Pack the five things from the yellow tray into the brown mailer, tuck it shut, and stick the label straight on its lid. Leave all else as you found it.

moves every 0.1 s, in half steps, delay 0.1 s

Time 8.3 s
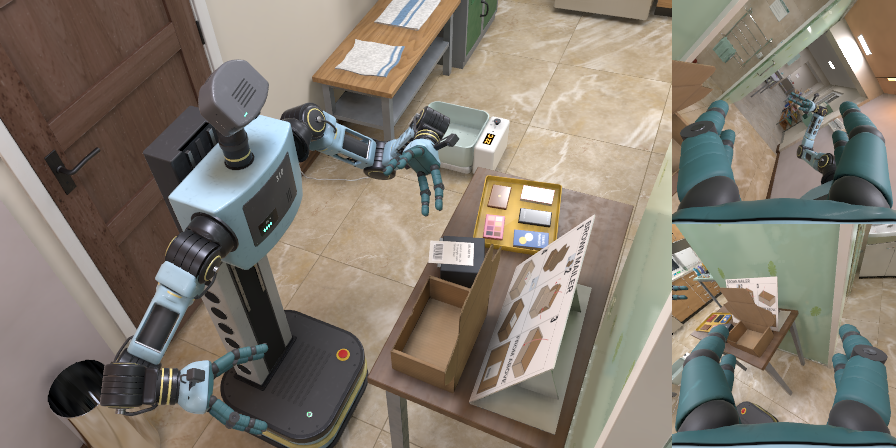C547 R439736378592537510501524403112t519434631i519566631m481566631r481434631e362776411 L518727484473493404450416520112t519566631i519434631m481434631r481566631e500790575

L633442492464508678500e502494512
L670462502459510694500e502494512
L707492517449512708500e502494512
L736526539437512716500
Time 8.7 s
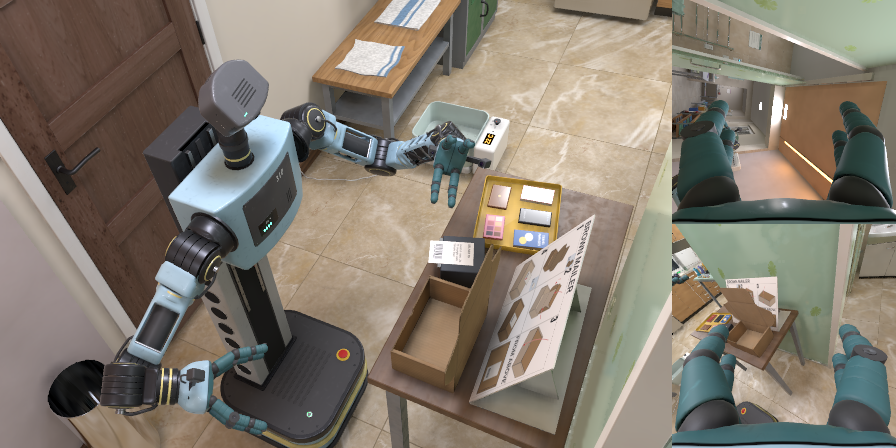C547 R439736378592537510501524403112t519434631i519566631m481566631r481434631e362776411 L540717483496456410544418537112t519566631i519434631m481434631r481566631e501788577

L753562565417510719500
L753586594396506714500
L735590624370504706500e508490499
L698570645344504692500e516486490
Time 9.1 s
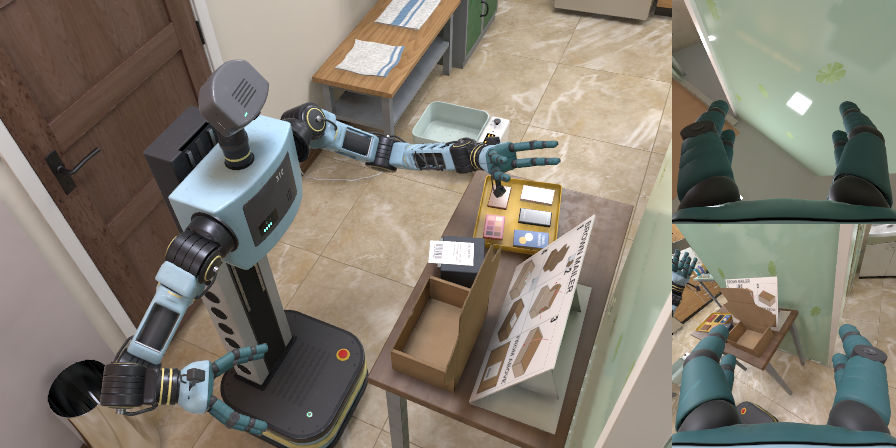C547 R439736378592537510501524403112t519434631i519566631m481566631r481434631e362776411 L587726497561451438578548540112t519566631i519434631m481434631r481566631e503786578

L652540651319502673500e520482478
L603516638303504657500e525480468
L558506611296504645500e526478459
L520510576301506635500e527476457
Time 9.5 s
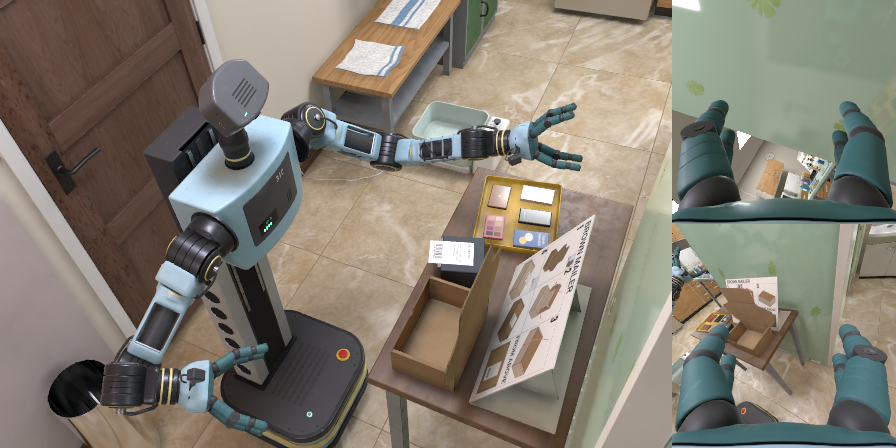C547 R439736378592537510501524403112t519434631i519566631m481566631r481434631e362776411 L608731519593478470511592464112t519566631i519434631m481434631r481566631e505784576

L492524543316504629500e525474457
L477552525347498627500e524472464
L479600531399490624500e520472478
L490656556462488615500e516476497
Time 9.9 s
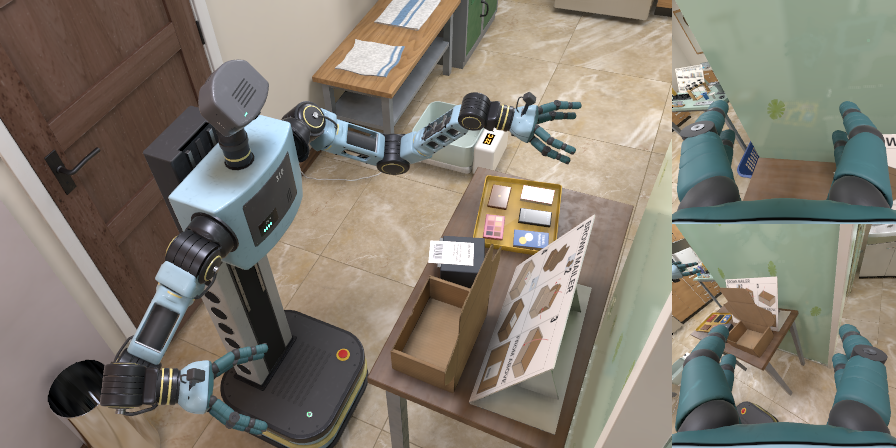C547 R439736378592537510501524403112t519434631i519566631m481566631r481434631e362776411 L608740527591528469468499405112t519566631i519434631m481434631r481566631e510779569

L500688585511494598500e511480513
L498686598538502580500e507484521
L490658592541508562500e505488520
L484622575533508548500e503492516
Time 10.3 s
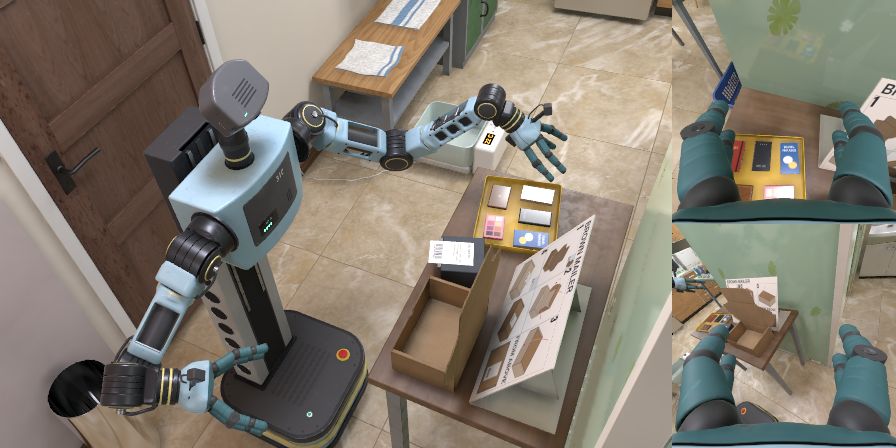C547 R439736378592537510501524403112t519434631i519566631m481566631r481434631e362776411 L607770541567570476472494404112t519566631i519434631m481434631r481566631e511777572

L485582554524506534500e501494510
L488548534
L493522517508502510500
hold
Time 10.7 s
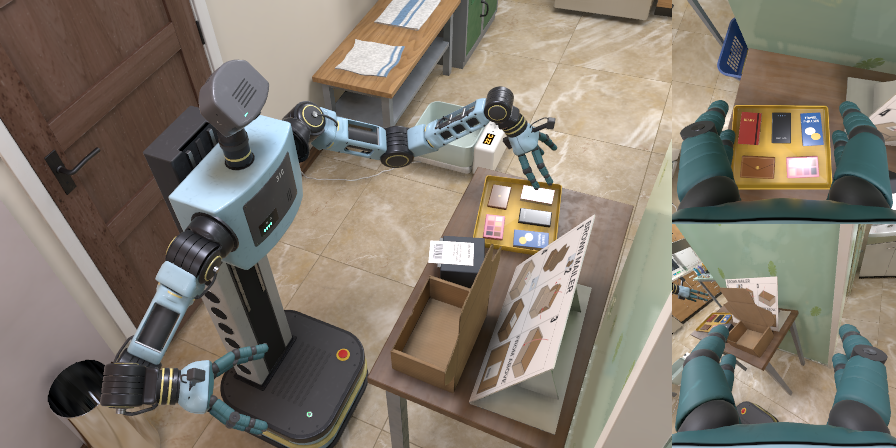C547 R439736378592537510501524403112t519434631i519566631m481566631r481434631e362776411 L605781548555581482469500405112t519566631i519434631m481434631r481566631e511776573

hold
hold
hold
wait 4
L499540503t500488500i500512500m500512500r500488500
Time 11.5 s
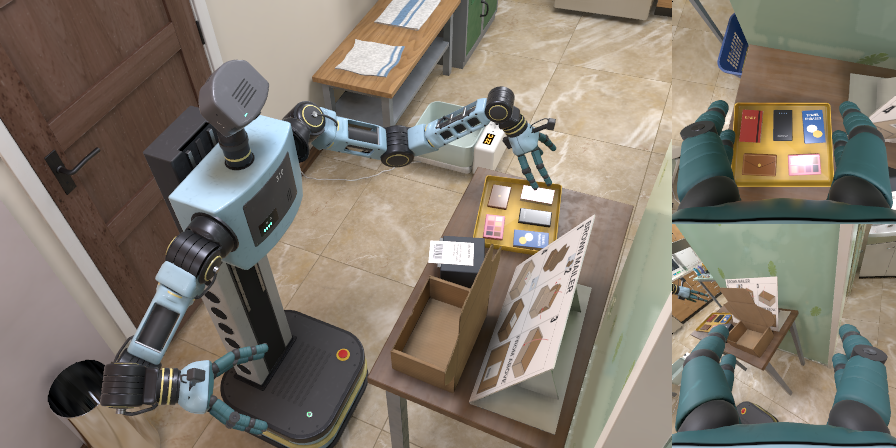C547 R439736378592537510501524403112t519434631i519566631m481566631r481434631e362776411 L605781548554582482469500405112t519566631i519434631m481434631r481566631e511776573

L499578503
L497610503t500489500i500511500m500511500r500489500
L496620501t500489499i500510499m500510499r500490499
L496622501t500489500i500511500m500511500r500489500
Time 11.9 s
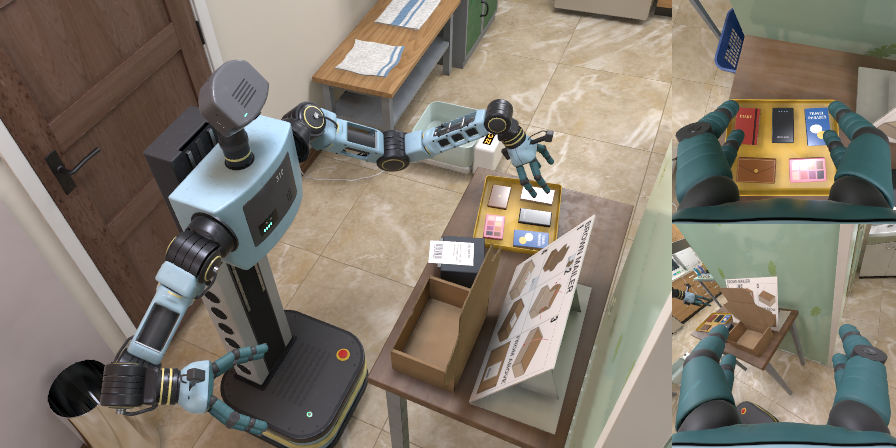C547 R439736378592537510501524403112t519434631i519566631m481566631r481434631e362776411 L605793549554582482469500405091t519553631i519446631m481446631r481554631e508780574

L498616501t500497500i500502500m500502500r500498500
L496584501t500492500i500514500m500514500r500486500
L498546501t500497500i500504500m500504500r500496500
L498518501i500504500m500504500r500496500
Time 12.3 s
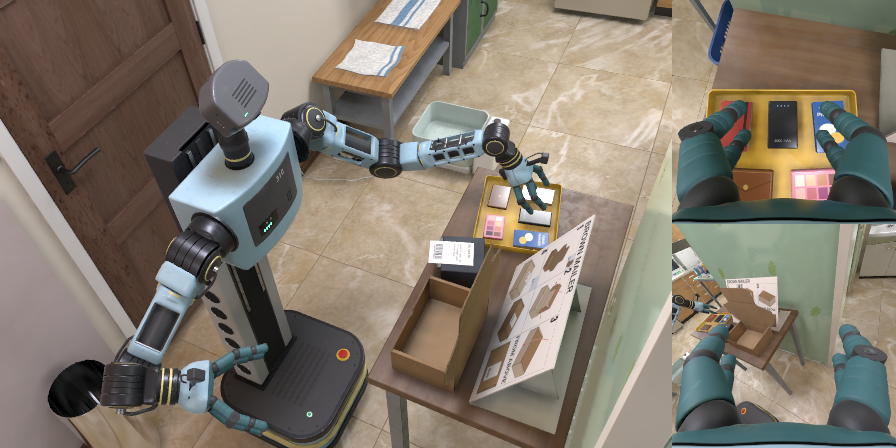C547 R439736378592537510501524403112t519434631i519566631m481566631r481434631e362776411 L605810549554582482469500405071t519543631i519456632m481456632r481543632e503787574

hold
hold
hold
L509520497t500497500i500504500m500504500r500496500
L521540493t500489499i500516498m500516498r500484498
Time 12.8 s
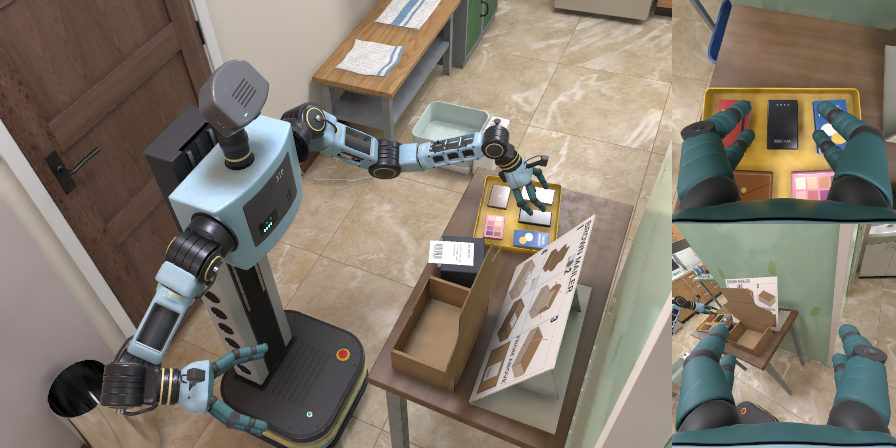C547 R439736378592537510501524403112t519434631i519566631m481566631r481434631e362776411 L605812548554582482469500405068t519542631i519458631m481458631r481542632e503787574

L531556491t500496500i500506500m500506500r500494500
L531560491t500502500i500498500m500498500r500502500
L525554493499502498500t500505500
L517548494
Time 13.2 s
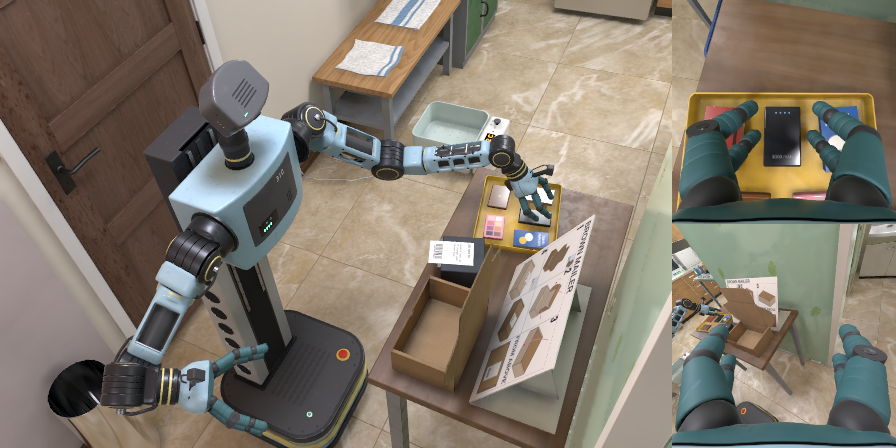C547 R439736378592537510501524403112t519434631i519566631m481566631r481434631e362776411 L610820547554582482469500405059t519538631i519464631m481464631r481536631e505785571

L508544497r500503500
L504538499
L501526502
hold
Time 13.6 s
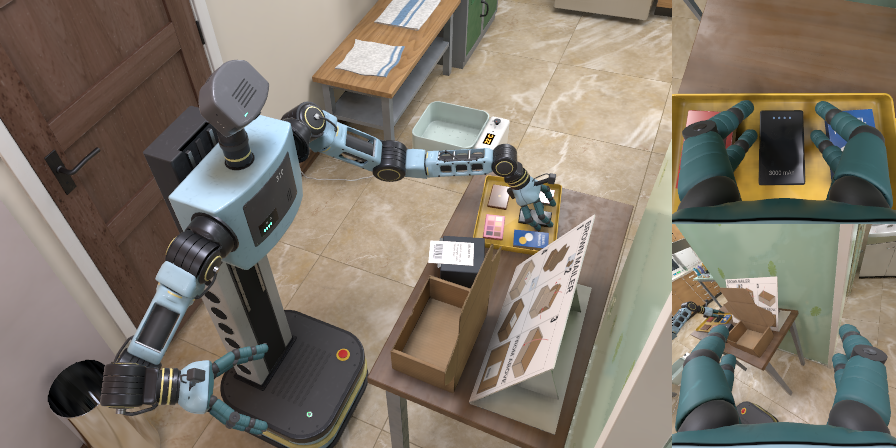C547 R439736378592537510501524403112t519434631i519566631m481566631r481434631e362776411 L611827546555582482468500405064t519540631i519461631m481461631r481540631e506784569

Lm500499500
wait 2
L498506501t500489500i500510500m500505500r500490500
L498502501
Lt500495500i500505500r500490500
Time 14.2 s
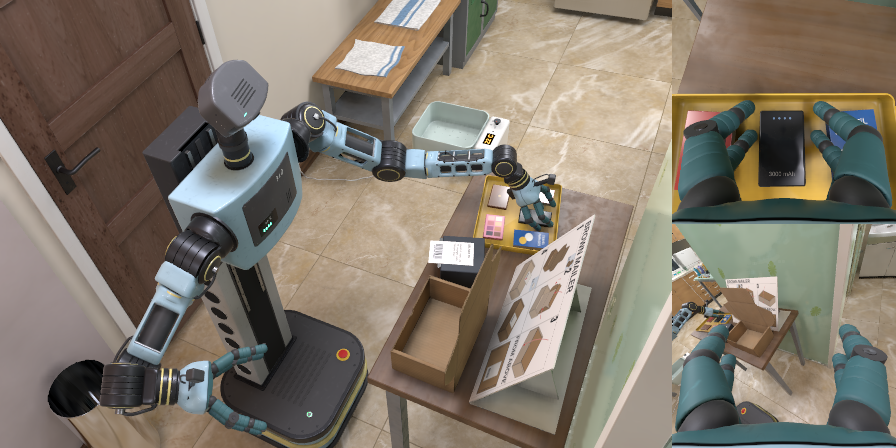C547 R439736378592537510501524403112t519434631i519566631m481566631r481434631e362776411 L611827546555582482468500405054t519535631i519464631m481461631r481538631e506785568

Lt500497500i500504500m500505500r500495500
Lm500505500r500496500
Li500503499m500503500r500497499
L499500503t500494499i500511498m500511499r500488498
L498496501t500488497i500519495m500520496r500479495
L493476498t500486496i500521493m500525494r500476493
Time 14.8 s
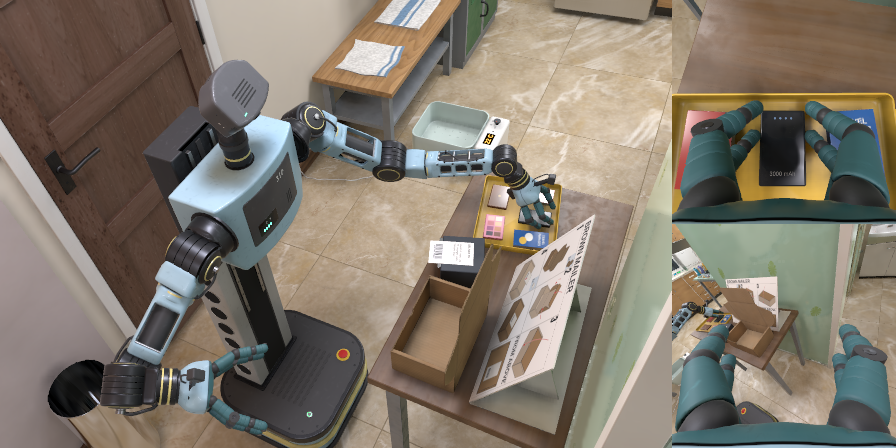C547 R439736378592537510501524403112t519434631i519566631m481566631r481434631e362776411 L611827546554582482468500405040t519529631i519472631m481465631r481532631e506785569

L485454493t500505501i500492501m500506500r500498500
L471436483500502500500m500507500r500498500
L452430472i500484504m500508500r500497500
L432430456501504502500m500509500r500495500e476524515
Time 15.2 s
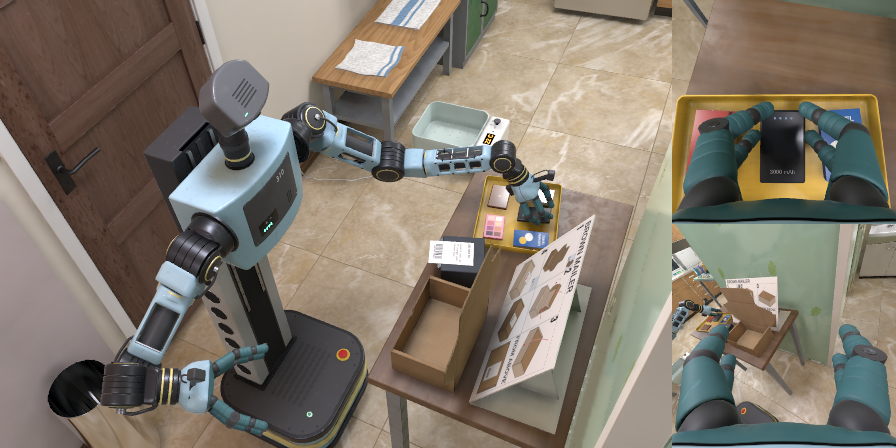C547 R439736378592537510501524403112t519434631i519566631m481566631r481434631e362776411 L608819544554582482468500405036t519527631i519475630m481466631r481533631e504787570

L416432442501506502500m500509499r500494500
L404440430501508504500m500501500r500499500
L398446421499508504500m500498500
L396454413499506504500m500497500
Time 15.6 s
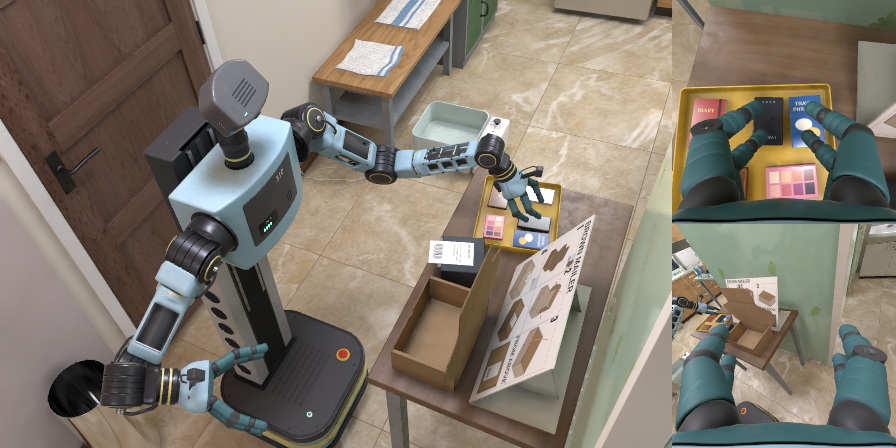C547 R439736378592537510501524403112t519434631i519566631m481566631r481434631e362776411 L595808535554582481465501406042t519529631i519471631m481473631r481528631e499792571

L395458410499506504500
L396464407499506504500
L397468404501506504500
L398472402501506504500e486512460
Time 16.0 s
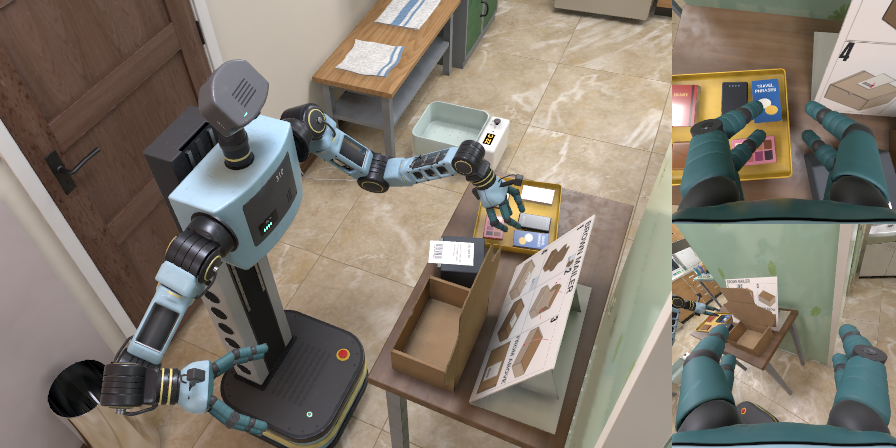C547 R439736378592537510501524403112t519434631i519566631m481566631r481434631e362776411 L580802522552583479462500407043t519529631i519471631m481471631r481529631e495795568

L399474397499506503500e489510455
L402478394499506503500
L404482394499506503500
L407488390501506504500
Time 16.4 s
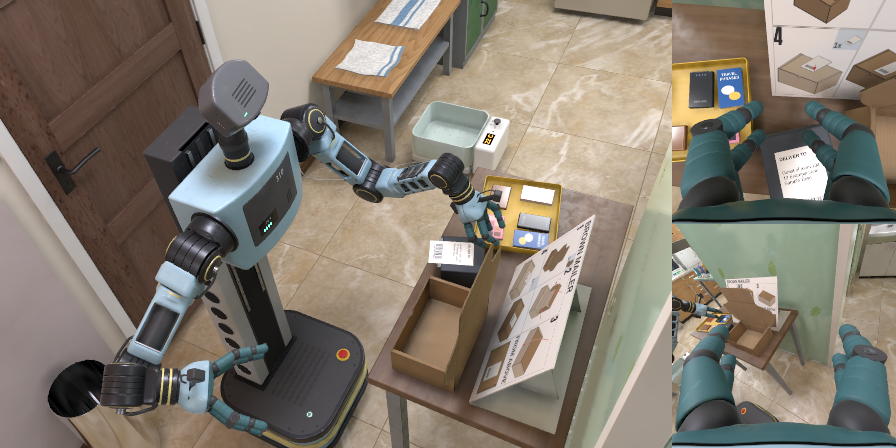C547 R439736378592537510501524403112t519434631i519566631m481566631r481434631e362776411 L564797505551583478460501409043t519529631i519471631m481471631r481529631e493797561

L410492387501506504500
L417496383501506502500
L423502381499506503500e486488429
L434510377e486484429
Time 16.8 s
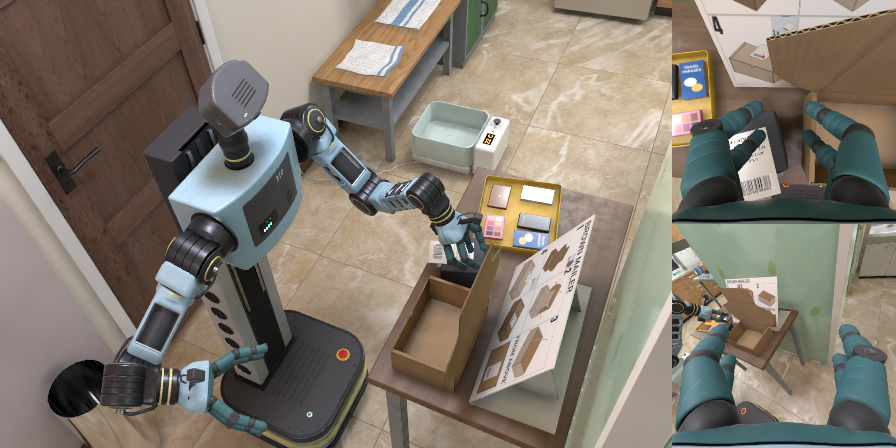C547 R439736378592537510501524403112t519434631i519566631m481566631r481434631e362776411 L549796487549584477457501410043t519529631i519471631m481471631r481529631e490797549

L444520375499506503500e486480429
L460532372e485476427
L473538378498506501500
L484530412
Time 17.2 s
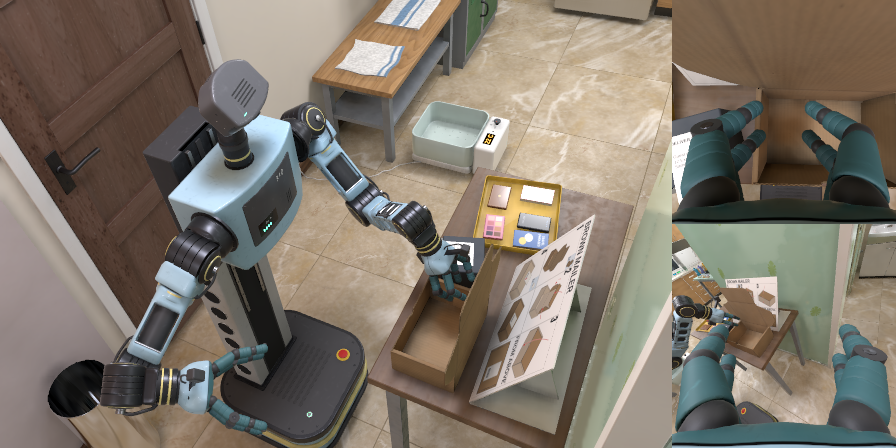C547 R439736378592537510501524403112t519434631i519566631m481566631r481434631e362776411 L540798466547585476455501411043t519529631i519471631m481471631r481529631e488794537

hold
hold
L499504498
hold
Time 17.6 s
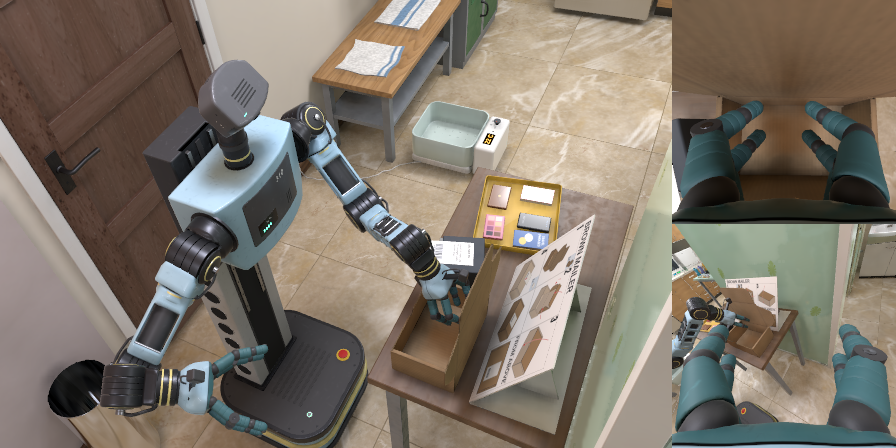C547 R439736378592537510501524403112t519434631i519566631m481566631r481434631e362776411 L538802454547585475453500412043t519529631i519471631m481471631r481529631e487791531

L499502503500500500500
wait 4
L501502502
hold
hold
hold
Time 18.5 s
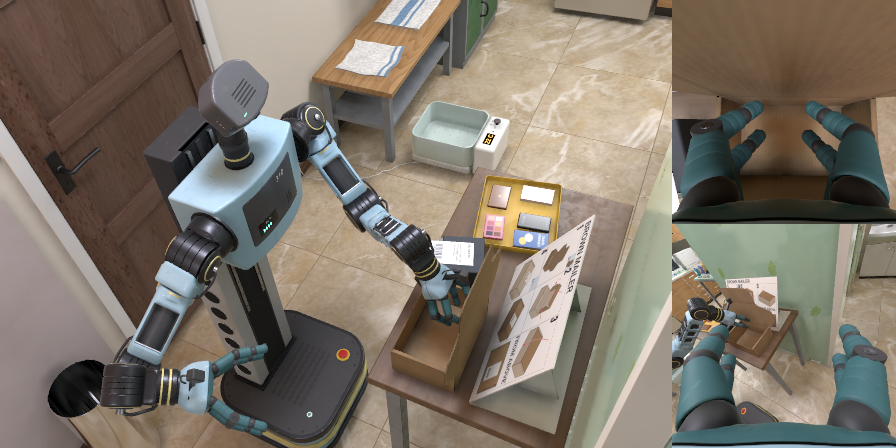C547 R439736378592537510501524403112t519434631i519566631m481566631r481434631e362776411 L538802454547585475453500412043t519529631i519471631m481471631r481529631e487791531

L511496549500498500500t500512500i500488500m500488500r500512500
L520492595499496498500t500513500i500487500m500487500r500513500
L531488631499494498500
L538486641499492498500e512532589
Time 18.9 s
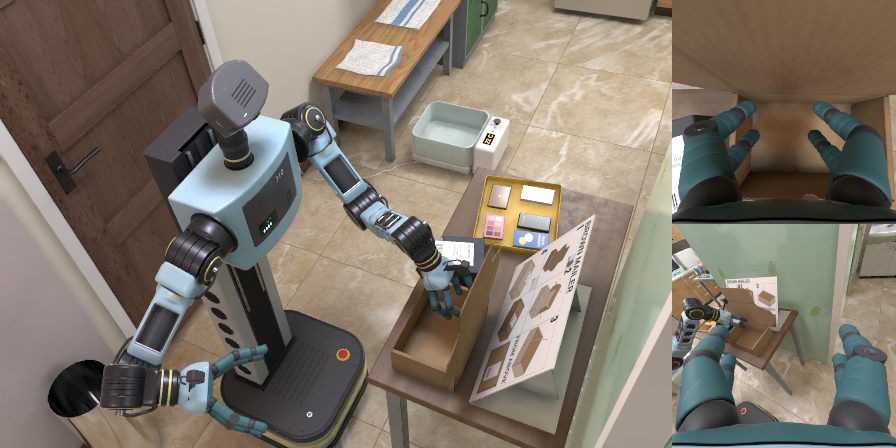C547 R439736378592537511501524403112t519434631i519566631m481566631r481434631e362776411 L541801466548584475454500411065t519541631i519460631m481460631r481540631e487795538

L549486642499492498500e516522588
L559486638501492497500e517514585
L567486633501492497500m500499500r500501500e517506579
L575486631501492497500
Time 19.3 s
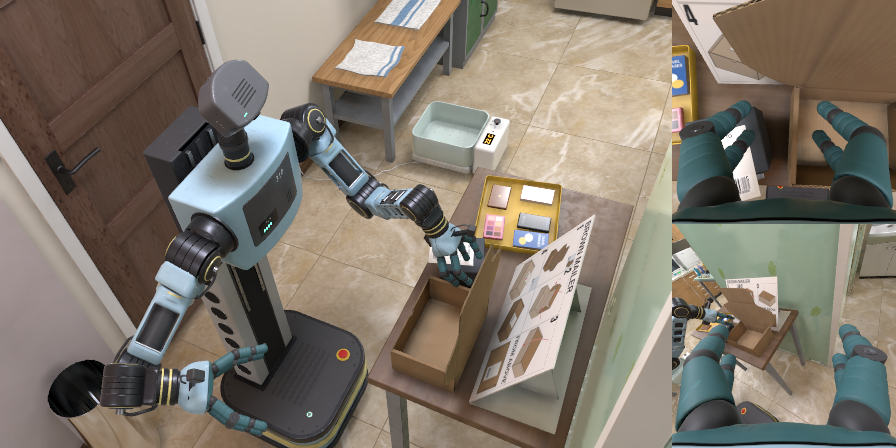C547 R439736378592537511501524403112t519434631i519566631m481566631r481434631e362776411 L549798488550584477458500409068t519542631i519458631m481458631r481542631e489798552

L584488625499492498500
L591492621499492498500
L595496615499492498500
L599502610501492497500
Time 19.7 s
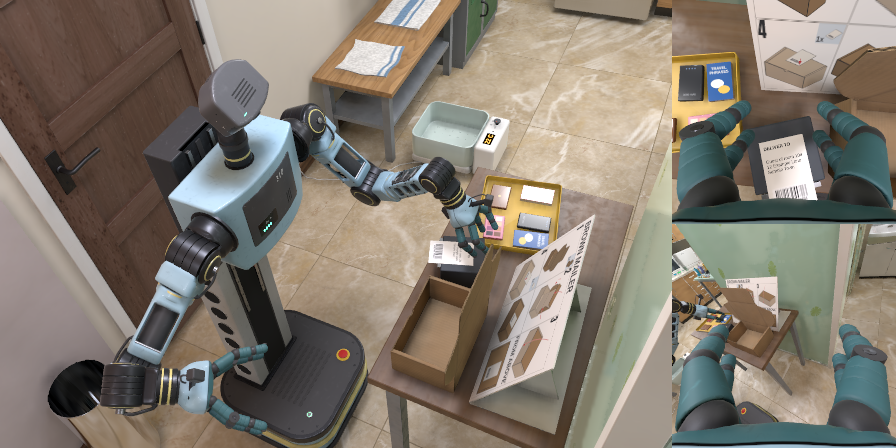C547 R439736378592537511501524403112t519434631i519566631m481566631r481434631e362776411 L564796508551583478462499408068t519542631i519458631m481458631r481542631e493797562

L604508606e527478548
L606514603501494497500e530474543
L609522600499494496500e528474539
L608530598499494496500
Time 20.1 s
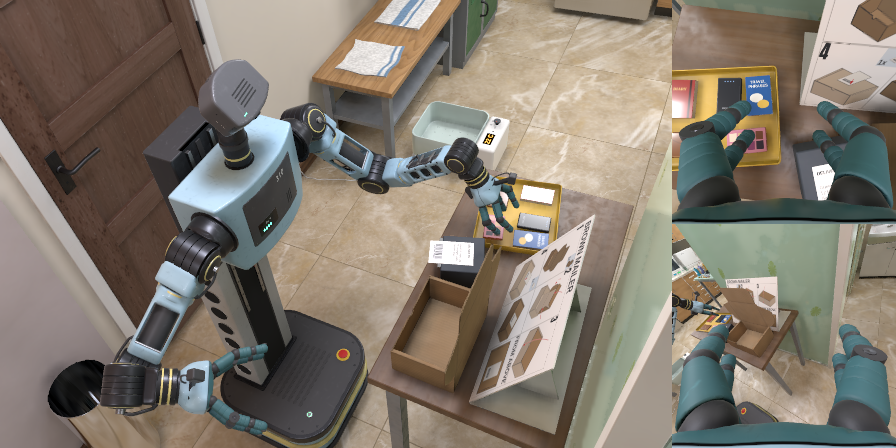C547 R439736378592537510501524403112t519434631i519566631m481566631r481434631e362776411 L579798523552583480464500407068t519542631i519458631m481458631r481542631e496794567

L607540594499494496500
L604550593
L601560590501496497500
L593562584501496496500
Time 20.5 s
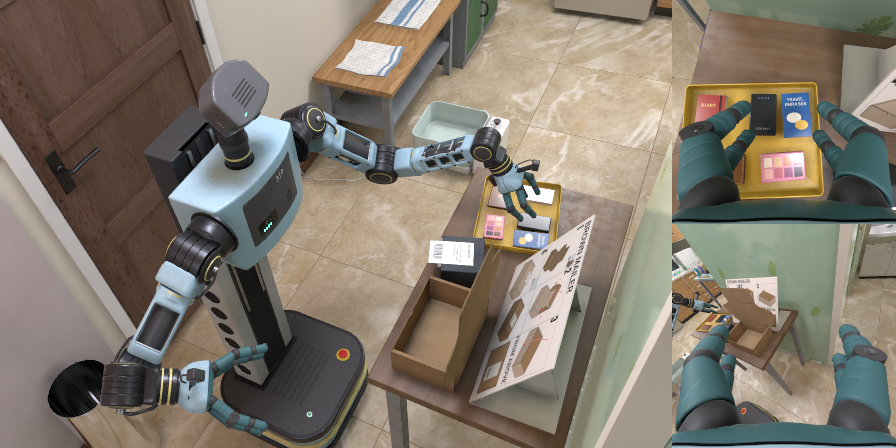C547 R439736378592537510501524403112t519434631i519566631m481566631r481434631e362776411 L599805540553583481467499406068t519542631i519458631m481458631r481542631e502788572

L563548561501496496500
L533528533
hold
L501504504
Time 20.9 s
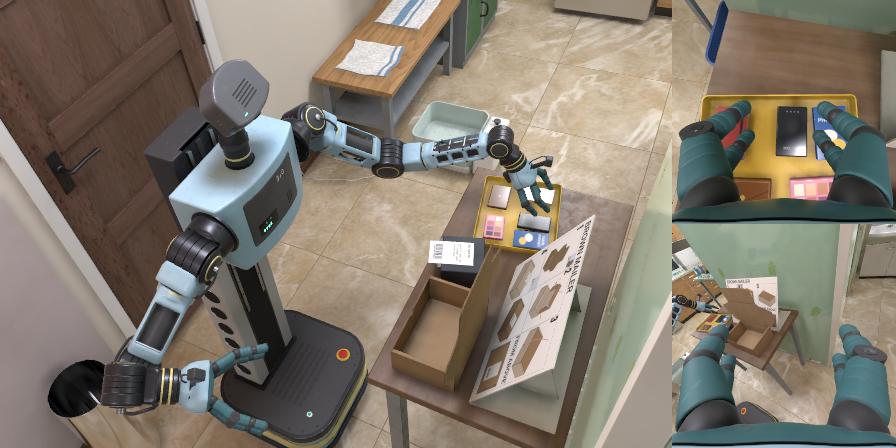C547 R439736378592537510501524403112t519434631i519566631m481566631r481434631e362776411 L607811547554582481468500405068t519542631i519458631m481458631r481542631e505785572

hold
hold
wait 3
L499502498
hold
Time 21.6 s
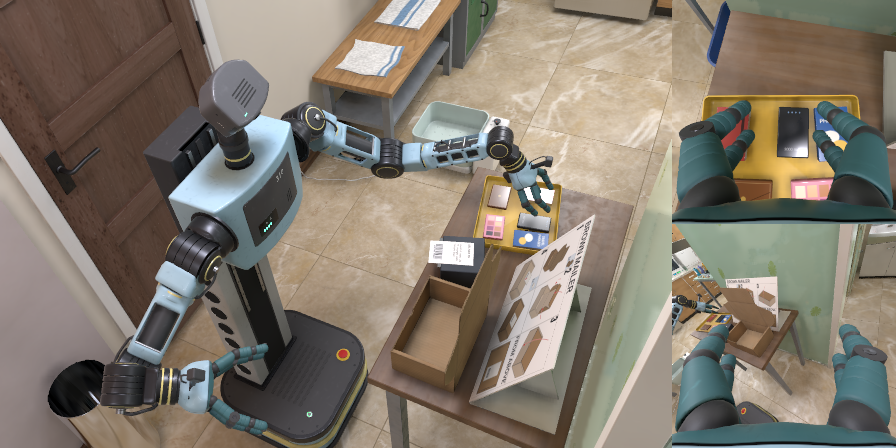C547 R439736378592537510501524403112t519434631i519566631m481566631r481434631e362776411 L608811547555582482468500405068t519542631i519458631m481458631r481542631e505785572

hold
L498500501
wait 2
L504526492500502500500t500497500i500504500m500504500r500497500
L509550482500504500500t500492499i500513499m500512499r500488499
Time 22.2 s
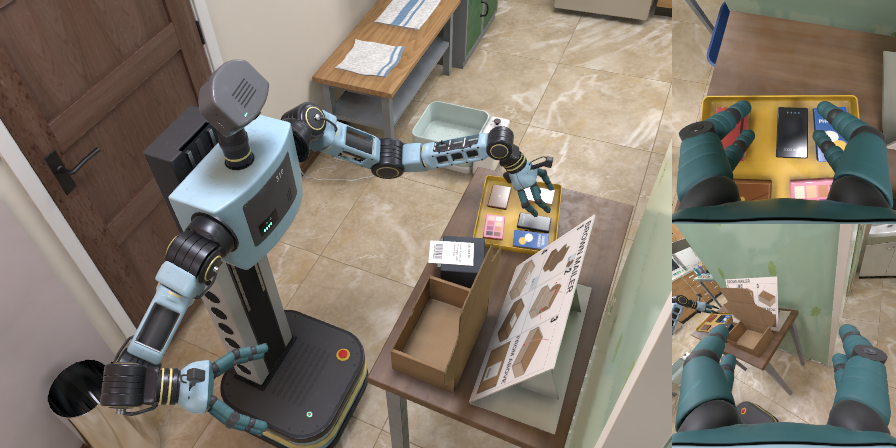C547 R439736378592537510501524403112t519434631i519566631m481566631r481434631e362776411 L608811547555582482468500405068t519542631i519458631m481458631r481542631e505785572

L512568475t500496500i500505500m500505500r500495500
L510570475500504500500t500500501i500499500m500499500r500500499
L506562481m500496500r500504500
L501552491t500501500
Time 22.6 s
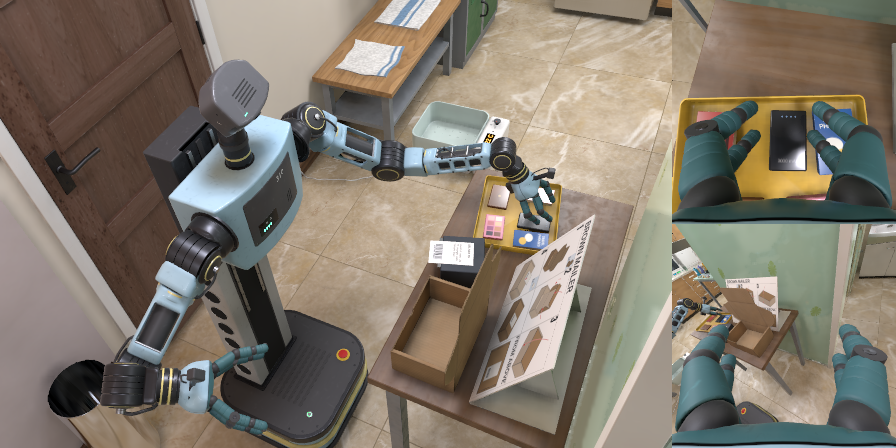C547 R439736378592537510501524403112t519434631i519566631m481566631r481434631e362776411 L609820543554582481466500406057t519538631i519464631m481464631r481536631e505785569

L499534496
hold
Lr500502501
hold
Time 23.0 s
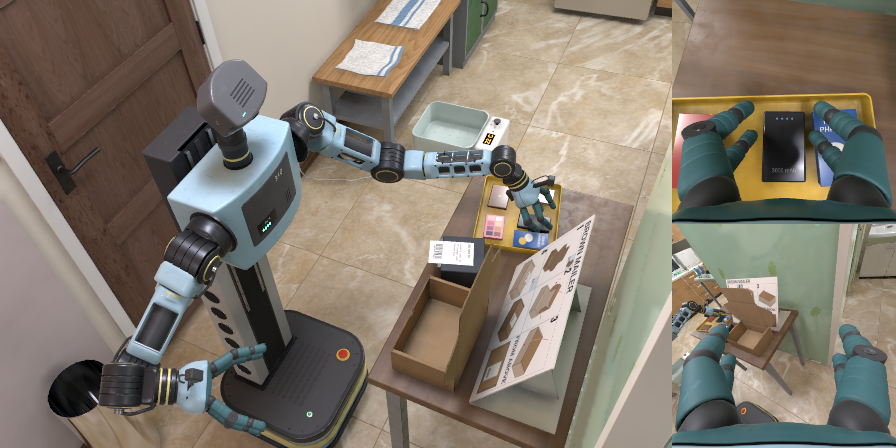C547 R439736378592537510501524403112t519434631i519566631m481566631r481434631e362776411 L610824542554581479466499406061t519538631i519461631m481461631r481537630e505785568

Lr500503502
L501522502504502501500r500504502
hold
Lr500505502
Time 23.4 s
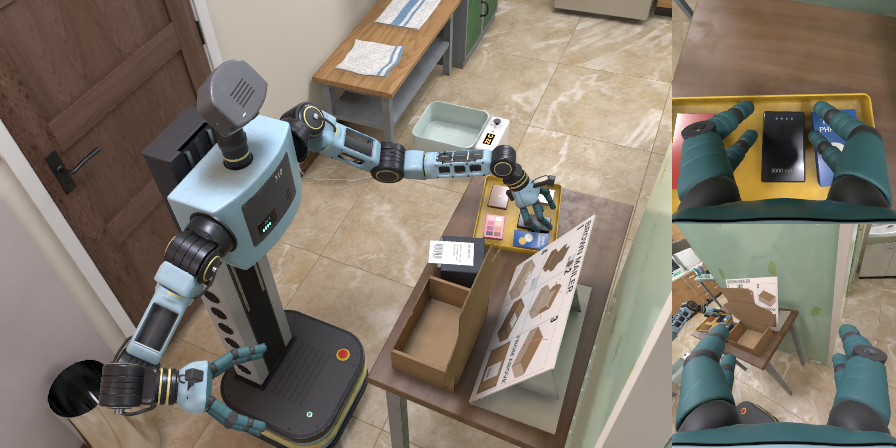C547 R439736378592537510501524403112t519434631i519566631m481566631r481434631e362776411 L610824542554581479466498406061t519538631i519461631m481461631r481537630e506785568

hold
L498514501r500505502
L498502501
L491496505r500505502
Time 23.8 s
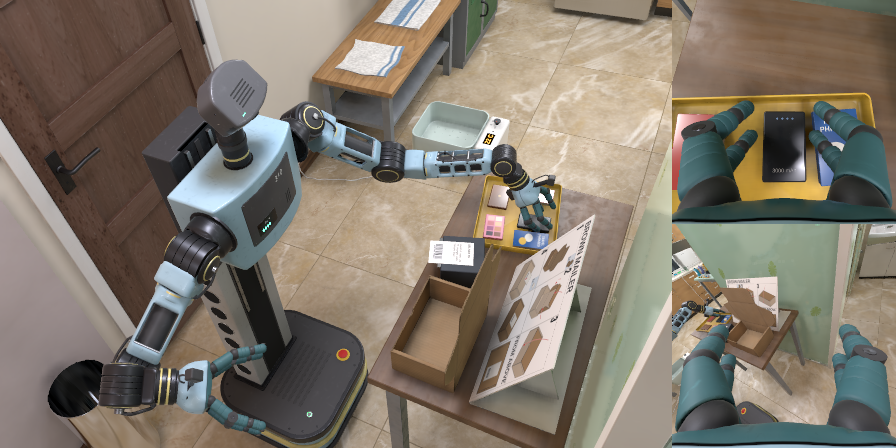C547 R439736378592537510501524403112t519434631i519566631m481566631r481434631e362776411 L610824542554582478465498406061t519538631i519461631m481461631r481538631e506785568

L480496515504502499500
L475500519r500505501
L480508515r500501500
L491514510r500498499
